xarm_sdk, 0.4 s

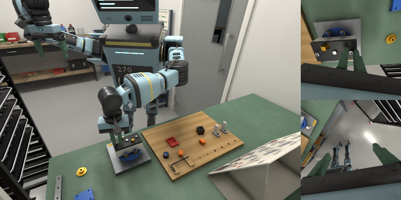R 410 -257 409, 0 0 -100, 0 -100 0, 110. L 584 71 115, 0 0 -100, 34 -94 0, 14. Base. Camera 1008 296 603, -83 -16 -53, -19 98 0
right.set_servo_cartesian([409.9, -257.3, 409.5, -179.9, -0.1, 0.0])
right.set_gripper_position(850)
left.set_servo_cartesian([584.4, 70.7, 115.2, -179.9, 0.1, 19.7])
left.set_gripper_position(111)
base.move(0.0, 0.0, 0.0)

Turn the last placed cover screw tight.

right.set_servo_cartesian([409.7, -257.2, 409.8, -179.9, -0.2, 0.0])
left.set_servo_cartesian([584.5, 70.7, 115.1, -179.9, 0.1, 70.7])
